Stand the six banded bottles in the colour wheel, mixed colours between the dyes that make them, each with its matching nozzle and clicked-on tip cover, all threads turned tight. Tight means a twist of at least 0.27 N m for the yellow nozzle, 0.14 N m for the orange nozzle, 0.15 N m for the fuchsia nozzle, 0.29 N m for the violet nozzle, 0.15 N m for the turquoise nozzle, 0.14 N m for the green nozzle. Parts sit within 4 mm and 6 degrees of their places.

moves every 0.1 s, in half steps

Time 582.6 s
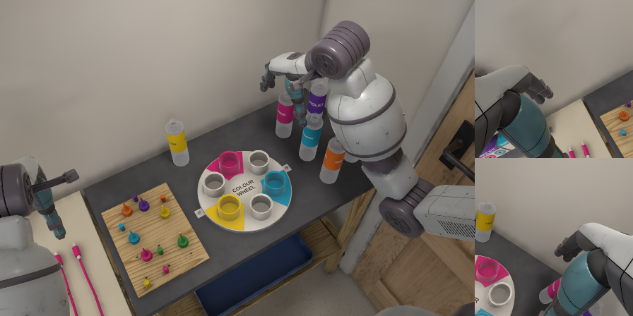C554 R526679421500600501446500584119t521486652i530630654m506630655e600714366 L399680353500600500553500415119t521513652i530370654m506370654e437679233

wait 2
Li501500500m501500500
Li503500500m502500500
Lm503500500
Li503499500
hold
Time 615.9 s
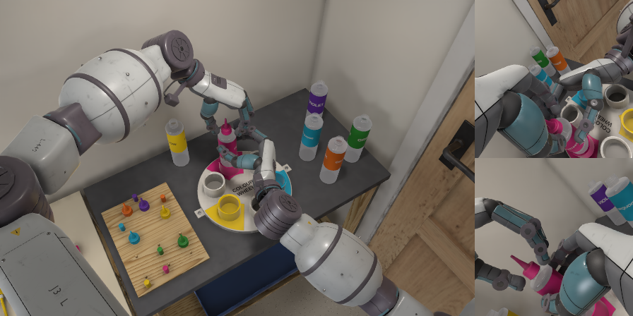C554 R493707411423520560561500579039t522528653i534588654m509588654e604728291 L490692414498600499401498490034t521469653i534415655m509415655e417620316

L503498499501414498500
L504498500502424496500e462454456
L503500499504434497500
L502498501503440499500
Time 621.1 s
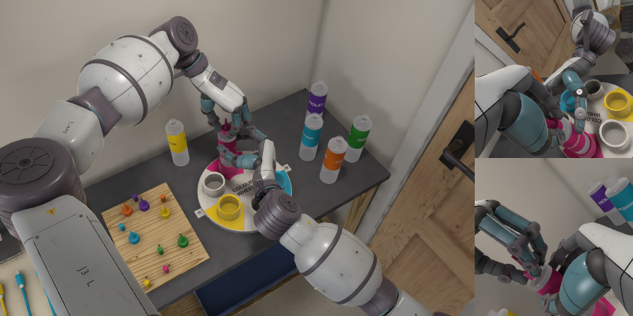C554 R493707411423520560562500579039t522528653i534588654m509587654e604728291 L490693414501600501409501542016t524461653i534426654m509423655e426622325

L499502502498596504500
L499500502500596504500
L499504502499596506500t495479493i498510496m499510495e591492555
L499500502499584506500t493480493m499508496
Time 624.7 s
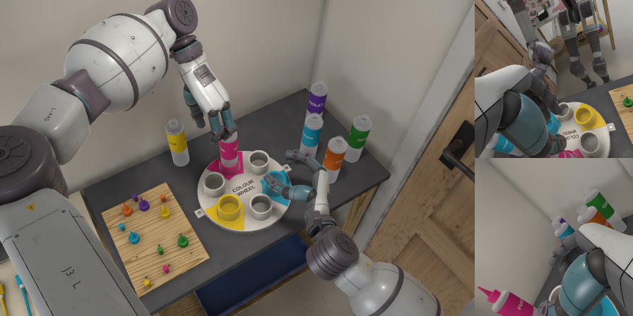C554 R527707388428521566568500574062t522516653i534599654m509599655e630732268 L480677400499600500426499567035t521470653i533414655m509414654e423612323

R611504451500512500500e578488424 L463482443499432497500e400494399
R616502463500514500500e573486430 L462486445499432497500e406494396
R619500479500516500500e573480442 L459490450499434497500e415494394
R620500497502514501500e575474459 L456496455499434497500e424498394
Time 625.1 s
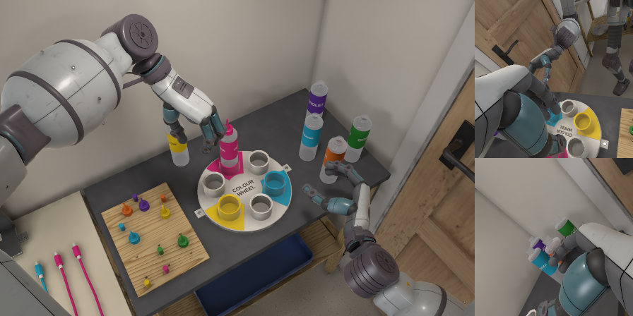C554 R550707381434521572574500567062t522516653i534599654m509599655e646728254 L472675389499600500404499527035t521470653i533414655m509414654e405610302

R617498516502512501500e572472478 L456502460501434498500e432498394
R607500534500512500500e558476493 L455510466500432500500e440500397
R584498537500512500500e539482503 L452516471500434500500e449502401
R556498531 L450522479501434498500e458502406
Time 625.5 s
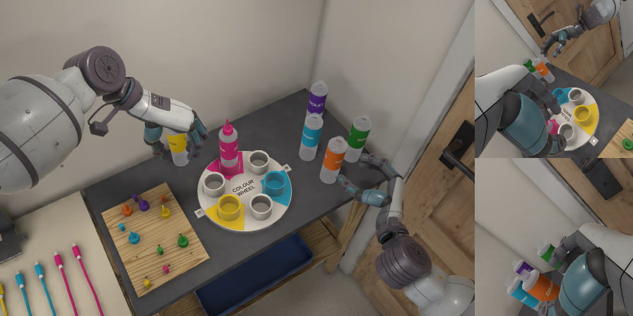C554 R570707387439520577578500562062t522516653i534599654m509599655e659723252 L463676383499600499402499480035t521470653i533414655m509414654e393610282

R531500519500506500500 L450532484501434498500e465504415
R513500509 L449536488501434498500e472502423
L448540490500434500500
L448538492500434500500
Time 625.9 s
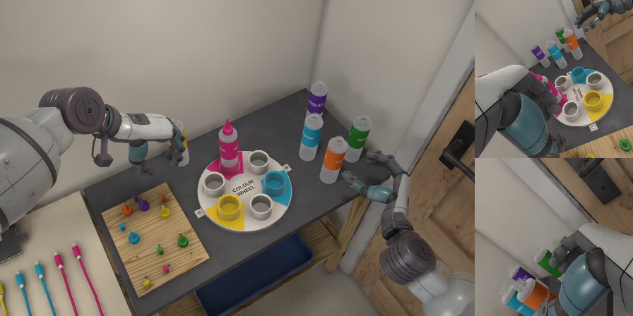C554 R572706389440520578579500561062t522516653i534599654m509599655e660722253 L454683381500600499418499443035t521470653i533414655m509414654e387610266

L450542491500434500500
L450540491502434501500
L451538489502434501500
L451538489502434501500
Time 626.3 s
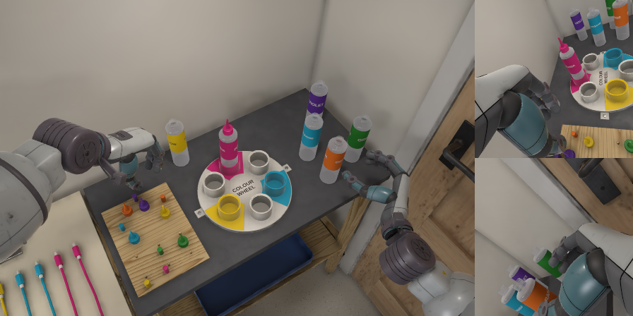C554 R572707389441520578579500561062t522516653i534599654m509599655e660722253 L443692378501600499457499410035t521470653i533414655m509414654e384612255

L452540487501434503500e492504464
L454542488501434503500e496506477
L456542492501434503500e499510490
L459544496501432503500e502514505
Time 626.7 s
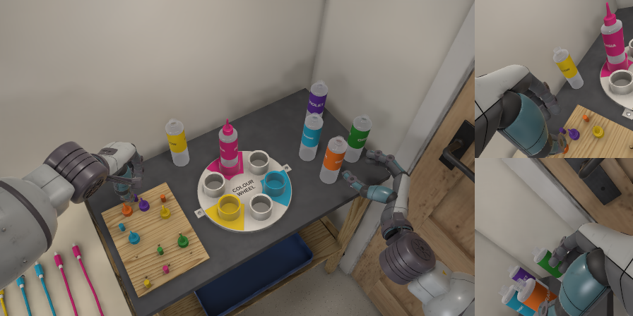C554 R572706389441520578580500561062t522516653i534599654m509599655e660722253 L433699376501600500502500400035t521470653i533414655m509414654e383614250

L461550497499432502500
L462548498499434502500
L462550498498434504500
L465548501500436504500
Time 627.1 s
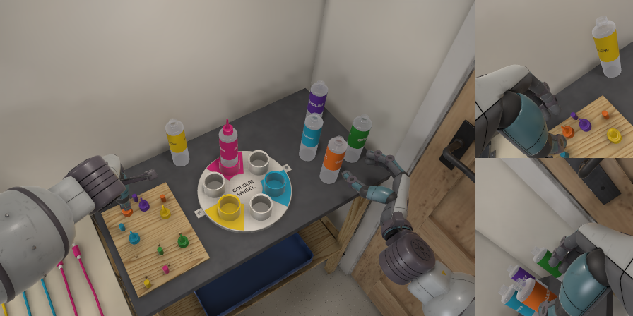C554 R572707389441520578580500561062t522516653i534599654m509599655e660722253 L426709376502600500547499412035t521470653i533414655m509414654e384617254

L470544502500444504500e511514547
L477534501500458504500e508506539
L487520502499474502500
hold
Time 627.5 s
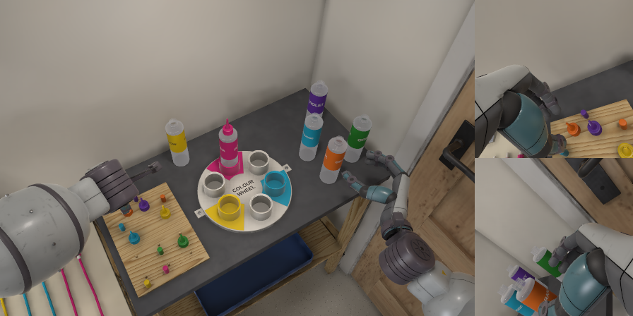C554 R572707389441520578580500561062t522516653i534599654m509599655e660723253 L422715376502600500568499427035t521470653i533414655m509414654e385619261

L497502501499498502500
L498500499
hold
R499500502
R493502508 L501510507
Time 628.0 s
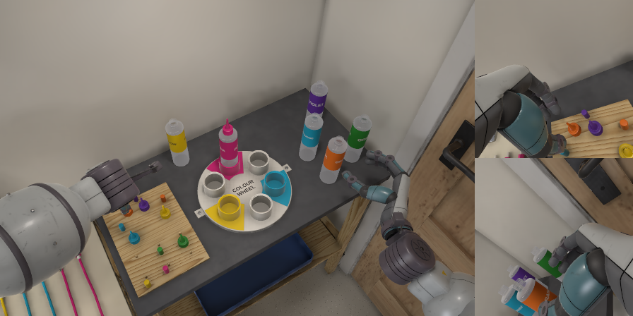C554 R572707389441520578580500561062t522516653i534599654m509599655e660723253 L422715376501600500568500427035t521470653i533414655m509414654e385619261

R484502516 L500524512
R473506528 L501542519
R467508539 L500552521
R465510543e464512540 L501558514
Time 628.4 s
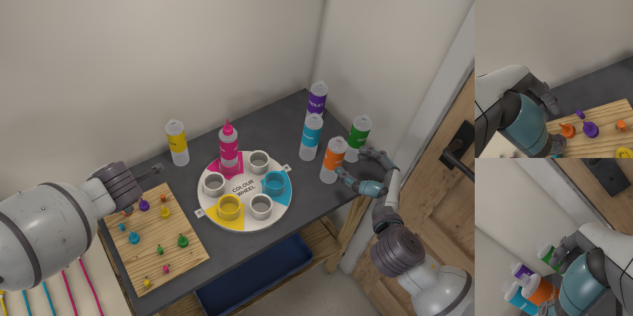C554 R568708394441520578580500561062t522516653i534599654m509599655e654725257 L422722379501600500568499427035t521470653i533414655m509414654e387622266

R469508540t500502500i500499500m500498500e469508540 L500554504t500498500i500503500m500501500
R475506532t500505500i500495500m500495500e473506533 L500546500t500495500i500506500m500505500
R480508523t500508500i500492500m500492500e479506522 L501536498t500495500i500506500
R488504514t500510500i500490500m500490500 L498520499t500495500i500506500m500505500
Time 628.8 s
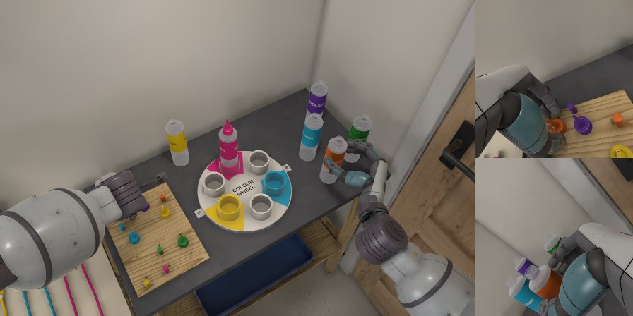C554 R562709401441520578580500560053t522521653i534595654m509594655e648727264 L422732380501600500568499427027t522466653i533419655m509418654e388625270

Rt500510500i500490500m500495500 L500508500t500496500i500505500m500505500
Rt500503500i500496500m500495500 Lt500496500m500505500
Rt500503500i500499500m500497499 Lt501488497i499507498m500504498
Rt501519496i499492498m499490497 Lt503475491i498513495m499509495
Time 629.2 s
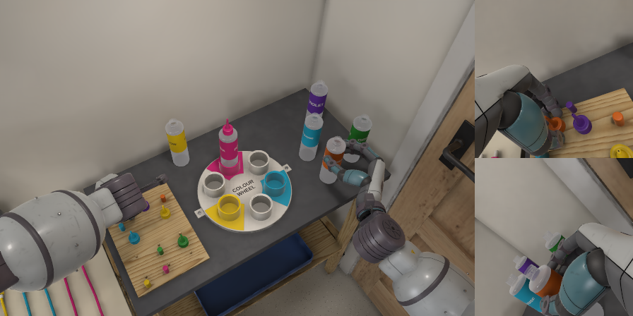C554 R562710402441520578580500561043t521525653i534589654m509588655e648727264 L422733380501600500568500427020t521462653i534422655m509423654e388626270

Rt503535490i498485496m499484494 Lt503474490i498515494m499509495
Rt504539487i498482495m499481493 Lt503479493i498515495m500508497
Ri498480495m499480493 L500494500t502482495m500507498
Rt503535489i498481495 L502482501
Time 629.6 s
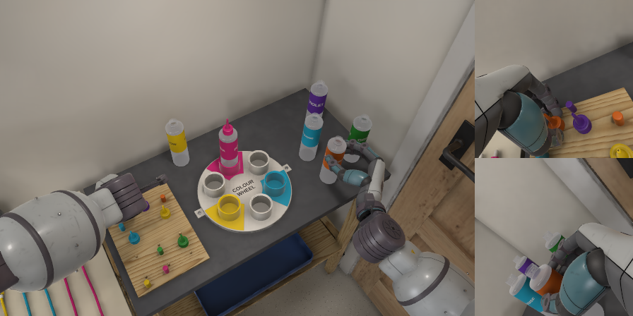C554 R562710402441520578580500561038t522529653i534588654m509587654e648727264 L422733380501600500568500427016t521460652i534421655m509425653e388626270

R500494500t503532491i498482496m500482494 L502460501500496500500
R500484500t503529492i498484497m500484495 L504432502500492500500t503483495i498512497m500505499e497474494
R496476500t502525493i499487497m500486495 L510406503500486500500t502485496i498511497m500503499e497464496
R487470499500502500500t502521495i499489498m499488497 L525388505500480500500t502487496i499510497e501462507
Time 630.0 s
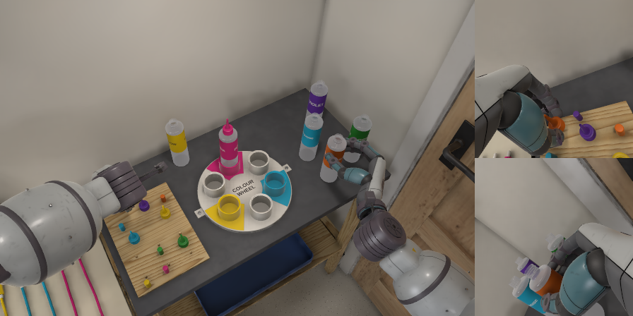C554 R561707402441520578580500560038t522528653i534588655m509587654e648727265 L423720380501600501572500430017t521460653i534422655m509425653e387621268

R468464496t501518496i499490498m499490497 L543384505499476502500t502490497i499509497m500502499e507466524
R441454495500504500500t501516496i499491498 L559388509497474501500t502491498i499508498m500501500e514466542
R419442494500504500500t501515497i499492498m500491497 L572392514497472501500t502492498e522466560
R402444492500504500500t501516497 L580400516497468501500e531466576
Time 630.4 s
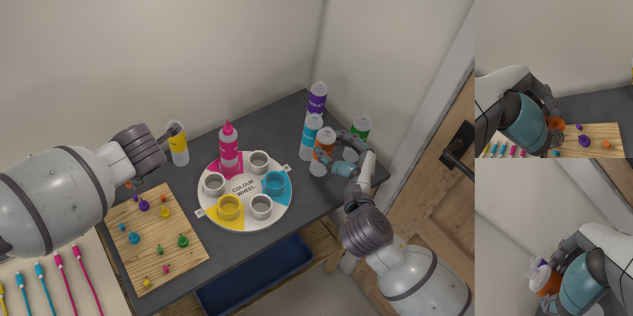C554 R551698401443520579581500558040t521527653i534588655m509587655e637729271 L434697382501600501583500444018t521461653i534422655m509424654e389614274

R395450488t502520496i499490498m500489497e396516539 L587408520497462501500m500501499e542466594
R389458487500504500500t502523495i499489498m499489496e418502562 L595416527497456501500t502493498e556466610
R388474484e442488585 L597430531497454501500e566472616
R388482484500504500500e435486572 L592446532497456501500e570474609
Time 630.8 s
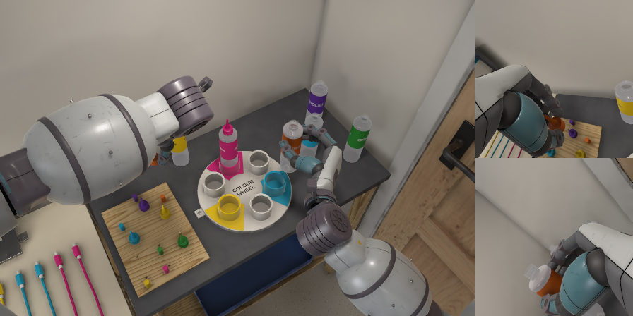C554 R529689398445520581583500556039t521527653i534587655m509587655e619730282 L452680386501600501596500470018t521462653i534422655m509425653e399608294

R385496480500504500500t502522495e411494538 L576464528497464501500t502490498i498509498e565470590
R381498476500504500500t502521495e393498512 L551478519497476501500t502488497i498509497m500502499e550468562
R381500476500504500500e391496504 L527486508499486502500e531474535
R382504478500504500500e395490509 L510494503500494500500t502489497
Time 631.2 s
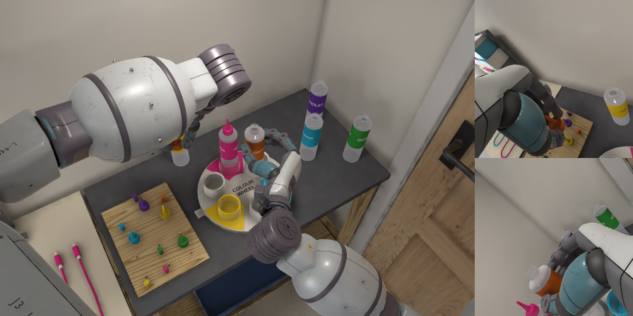C554 R509689395448520583585500553039t521527653i534587655m509586654e599729287 L463675390500600500599500488018t521461653i534422655m509425653e410602308

R386510483498504499500e419478540 Lm500501500
R396512491e446464578
R418514496500502500500e469456590 Lt503488497i498510497m500502500
R445514500e482462574 L502502501
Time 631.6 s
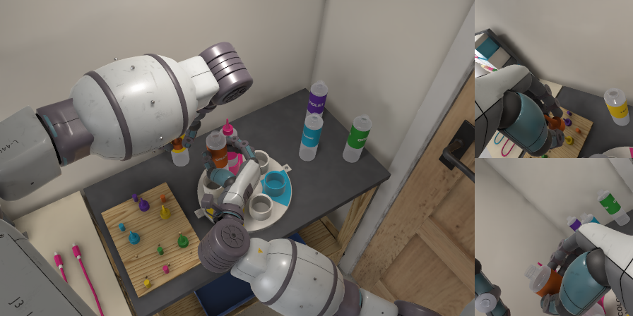C554 R485692392451520585587500550039t522527653i534587655m509586654e586723299 L464675390500600501599500490017t521461653i534422655m509425653e410602308

R470506500498500499500e491474550
R488502498e497488526
hold
R500498500 Lt502489497m500501499
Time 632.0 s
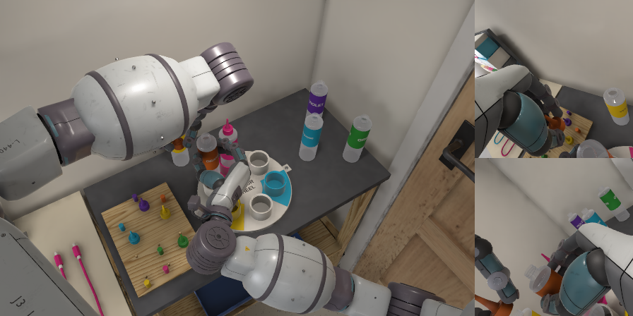C554 R481692392451521585587500550039t522527653i534587655m509586654e585720306 L464675390500600501599500490017t522461653i534422655m509425654e410602308

Lt502490497i498509497
hold
Lt502489497i499510497
R502504501 Lt502486497i499511497m500502500
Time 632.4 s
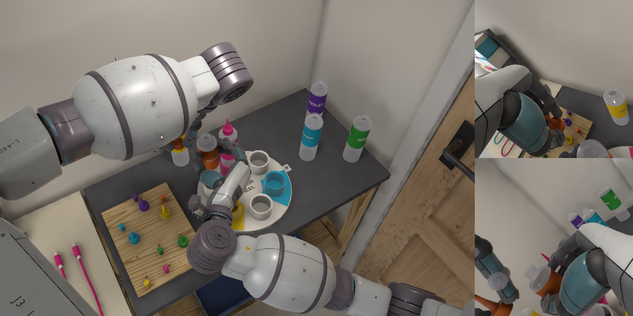C554 R481692392451521585587500550039t522527653i534587655m509586654e585720306 L464675390500600501599500490018t522461653i534422655m509425653e410602308

R504514502 Lt502485496i498512496m500503499
R505526503 L504502500t502485496
R505538503 L515506501t502487497i498511497e510490510
R506546501 L532512504t502488497m500502500e522476521
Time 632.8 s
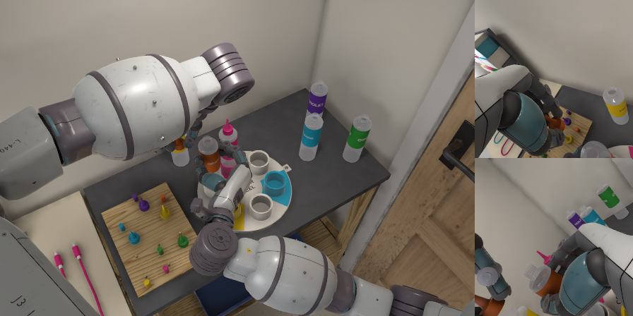C554 R482697392451521585587500550039t522527653i534587655m509586654e587721304 L465676390500600501599500490017t522461653i534422655m509425653e411602309

R507550499i499490497m500490497 L553520507t502489497i498510497m500501500e542462539
R507548499 L566532509t502490497e553468549
R504538500 L568540510t502492498i498509498m501500500e551488549
R502524501 L557538508t502492498i499508498
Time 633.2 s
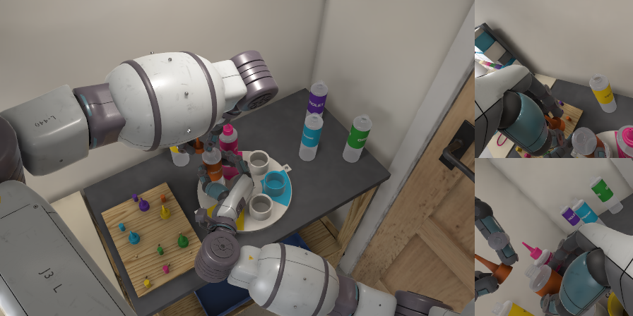C554 R483707392451521585587500550039t522527653i534587654m509586655e589723302 L477681392500600501599500490018t522461653i533422655m509425654e420597317

R500510500t501524494i498488497m500489496 L538530505t502492498
L521522500t501493498
R500502500 L507508499t501494499i499507498m500499500
R500502500500502500500
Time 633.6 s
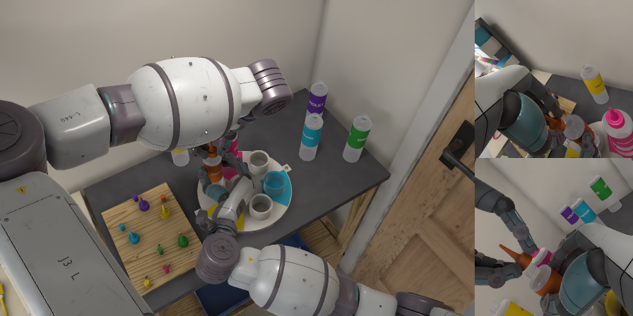C554 R483708392451521585586500550039t522527653i533587654m509586654e590722302 L482686392500600501599500490018t522462653i534422655m509424654e424599321

Rt501525494
R500502500500500500500
L499500502t502495499i499506498
L497500510t502496499i499505498
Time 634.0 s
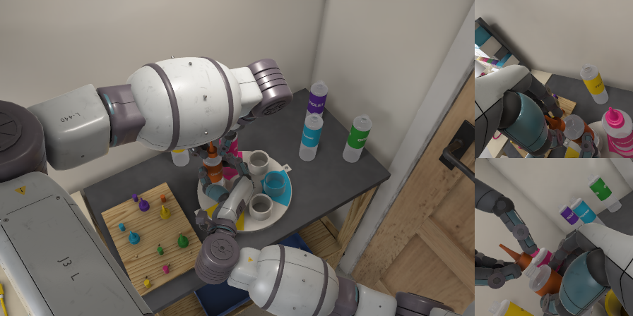C554 R483708392451520585587500550039t522527653i533587654m509586654e590722302 L482686392500600501599500490019t522462653i534422655m509424654e424599321

L495502518m500499500
L496506520i499506499
R499502502 L496510516t501493498m499500500
L497516510t501494499
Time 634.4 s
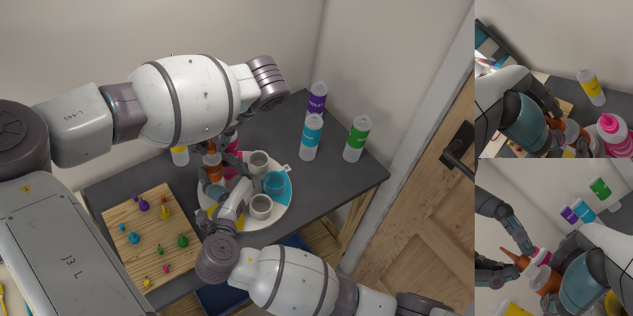C554 R483708392451520585587500550039t522527653i533587654m509586654e590722302 L481687396500600501599500490019t522462653i534422655m509423654e425600322

L498520504t501495499i499506498m500501500
L500522500
L500518500i499505498e504502505
Rt500524494 L500510500
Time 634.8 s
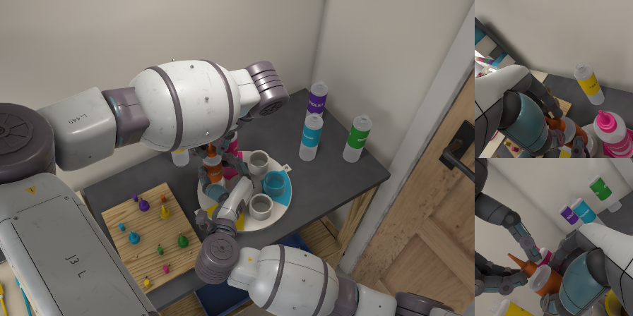C554 R483708392451520585587500550039t522527653i533587654m509586654e589722302 L481691396500600501599500490019t522463653i534423655m509424654e425602323

hold
L500502500
hold
hold
L500502500500520500500t501494499i499506499
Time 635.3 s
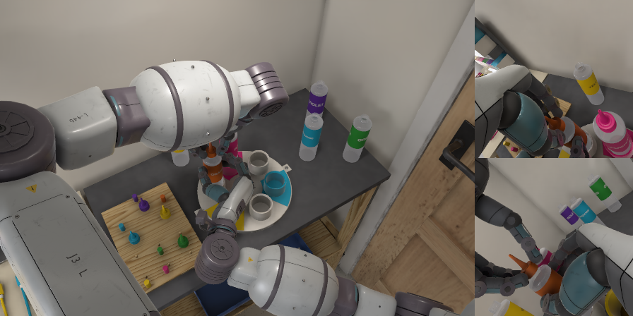C554 R483708392451520585587500550039t522527653i533587654m509586654e589723302 L481691396500600501599500489019t522462653i534422655m509424654e425601323

L500502500500542500500t501492498m500501499
L498502499500566500500t501492498i499507498m500502499e459482459
L498502499501584498500t501491498i499508498
L497500501501592498500e436486433
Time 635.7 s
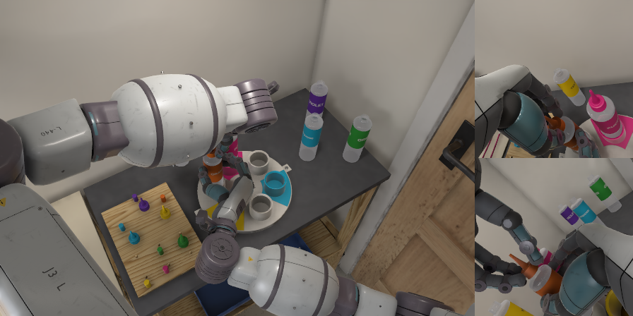C554 R483708392451520585587500550039t522527653i533587654m509586654e589722302 L481691396500600500583500444018t523462653i534423655m509424653e418599316

L497504501501594498500t501491498
L499502502501596498500e435496423
L499502502502596496500t501492498
L499502502502594496500i498507498e446496425
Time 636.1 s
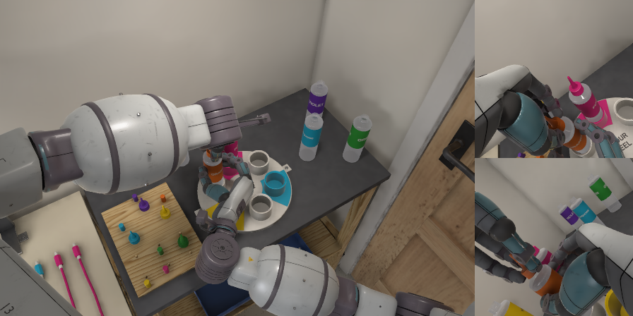C554 R483708392451520585587500550039t522527653i533587654m509586654e590722302 L481691397500600499532500405018t522462653i534423655m509424653e406598302

L499502502502592496500t501493498m500501500
Rt499525494i499488498m499488497 L499500502502584496500i499506498e473480453
L499502502500576496500
L501500503499568497500t501492498i499507498e498474487
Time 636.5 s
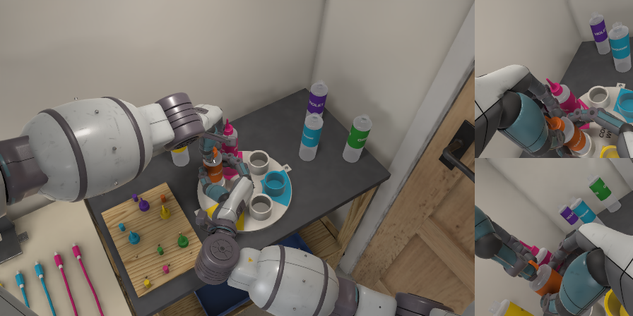C554 R483708392451520585587500550039t522528653i534588655m509587655e589723301 L481691396500600499475499403018t522462653i534423655m509424654e401595293

Rt499523494m499488496 L500502504501558498500t501490498m500502500
Rt499521495i499488497m499489496 L500502504501552498500i498508497m500502499
Rt499520495i499489497 L499502502499550497500i499508498e493522496
Ri499489498m500490497 L499500502499550497500e489546496
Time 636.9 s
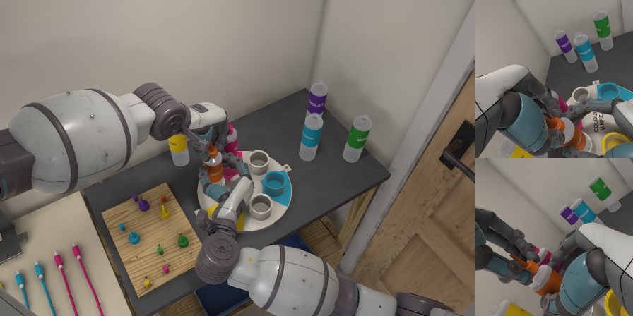C554 R483707392451520585587500550039t522528653i534588654m509586655e589722302 L481691397500600499442499419018t522462653i534423655m509424653e400594292

Ri499490498 L498500504501552498500t502491498i499507498
Ri499489498 L499500502501554498500m500501500
L501500503501556498500t502492498i499506498
L502502501501564498500t501493498
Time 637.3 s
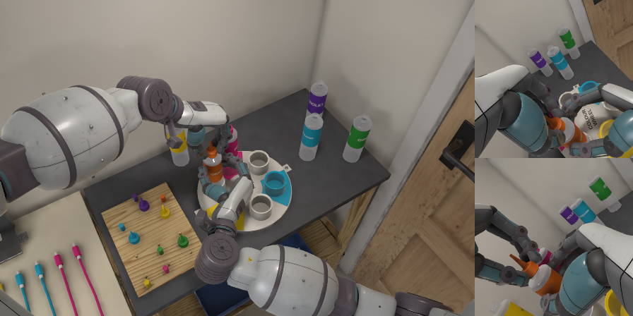C554 R483708392451520585587500550039t522528653i534588655m509587655e589723302 L480692397500600500419500442018t522462653i534423655m509424654e399605293

L501500503500574500500m500501500e522544539
L501502503500582500500
L503500504500588500500t500492498e546528566
Rt498520496i499490498 L504502502500592500500t500491498m500501499
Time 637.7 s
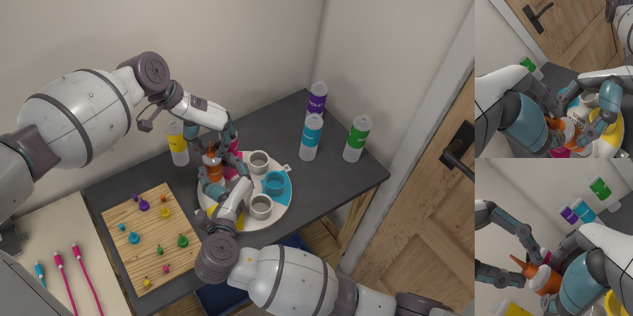C554 R483708392451520585587500550039t522527653i534588655m509587655e589722301 L481692397501600501400501501019t523462653i534423655m509424654e404614302

L504500502499594502500i499507498e565514581
L502502501499594502500
L502500501499594502500e573502579
Rt498519496m499491497 L502502501498594504500t501490498
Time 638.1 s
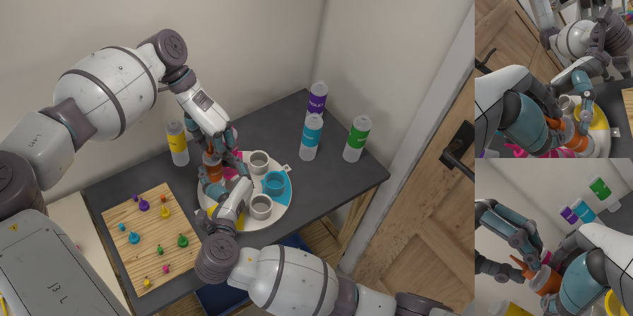C554 R483708392451520585587500550039t522527653i534588655m509587655e589722301 L481692397502600501421501562018t522462653i534423655m509424654e416617316

Rt498518496i499491498 L502502501500594504500e573492567
L502502501500584504500
L500500500500568504500t501491498
L500502500500544504500t500496499i499504499m500501500
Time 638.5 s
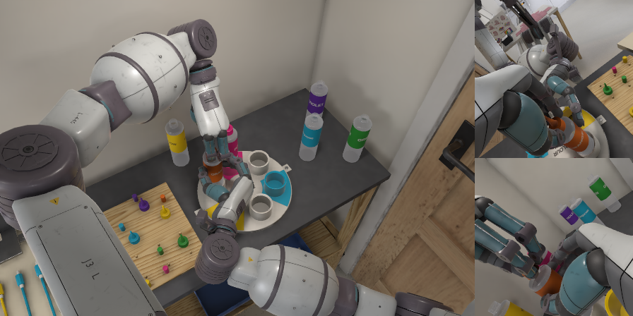C554 R483708392451520585587501550039t522527653i534588655m509587655e589723302 L482692397501600500464500593018t523462653i534423655m509424654e428616326

L497502501500522504500t500501500i500501500m500501500e518490512
L497502501i500499500m500499500
Lt500501500
Li500499500m500498500
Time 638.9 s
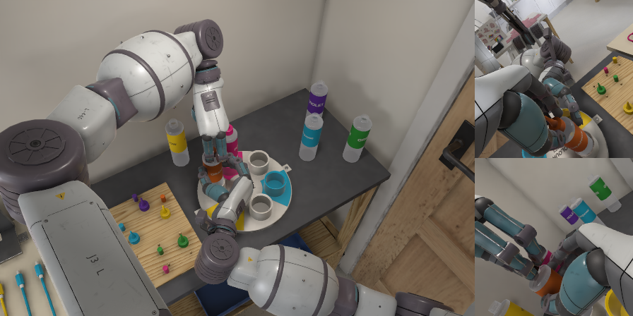C554 R483708392451520585587500550039t522527653i534588655m509587655e589722301 L482692397500600500469500595021t523464654i534422655m509423654e430615328

Lt500501500i500498500m500498500
Lt499505500i500494500m500494500
Lt499507499i499493499m500493500
Lt499504500
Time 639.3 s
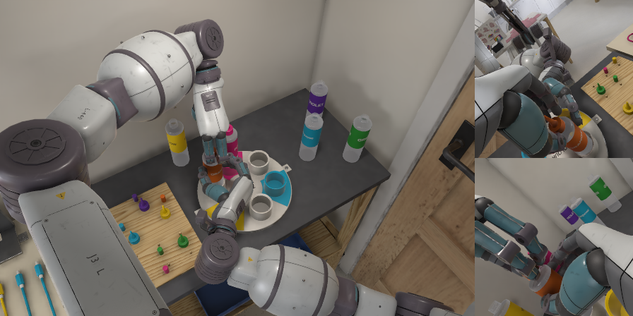C554 R483708392451520585587500550039t522527653i534588655m509587655e589722301 L481692397500600500469500595033t522469653i534416655m509417654e430615328

Li500498500m500497501
hold
hold
Li500501500
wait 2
L500500500500480500500
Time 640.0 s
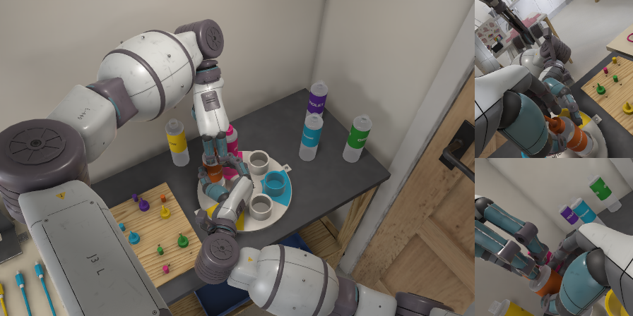C554 R483708392451520585587500550039t522527653i534588655m509587655e589722302 L482692397499600500468500595034t522470654i534415655m509415655e430615328

L500500500500456500500
L496502498500430500500e455504466
L496502498500414500500
L498498499500406500500e432500440
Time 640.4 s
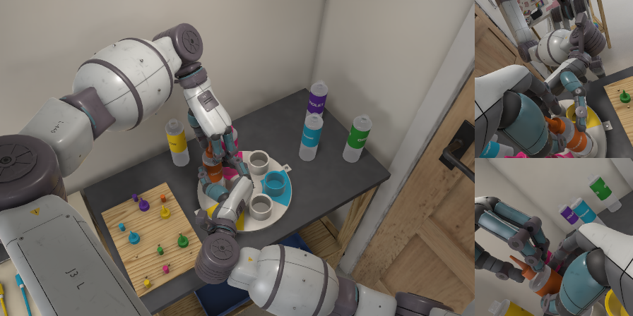C554 R483708392451520585587500550039t522527653i534588655m509587655e589722302 L482692397498600500427499568034t522469654i534415655m509415655e422616322

L499498497499404497500
L498498499501404498500e428492424
L499500497501402498500
L500498500501402498500e435478419
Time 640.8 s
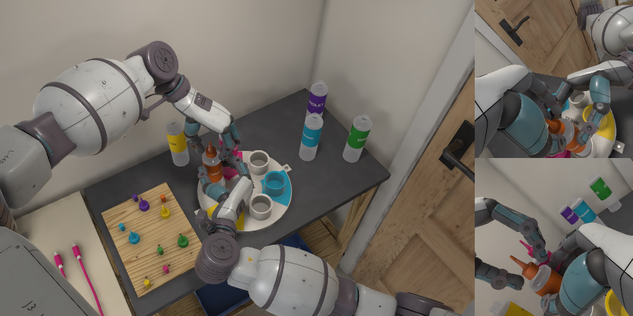C554 R483708392451520585587500550039t522527653i534588655m509587655e589722302 L482692397498600499400498508034t522469654i534415655m509415655e409615308

L501500498502404496500
L500498500502412496500e456464435
L501500498501420498500
L502500501501428498500
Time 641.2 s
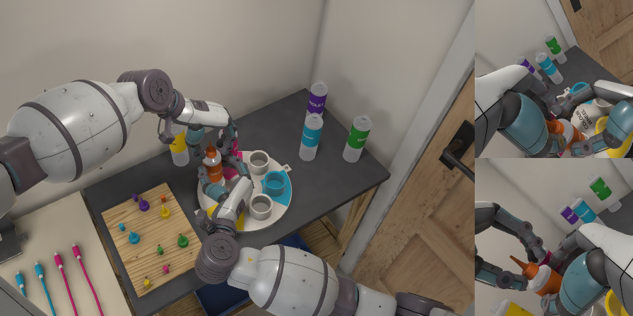C554 R483708392451520585587500550039t521527653i534588655m509587655e589722302 L482692397499600498413498450034t522469654i534415655m509415655e401608296

L503502499503438499500e490450476
L502500501503444499500
L503500499500448500500
L503498499500450500500e503466495
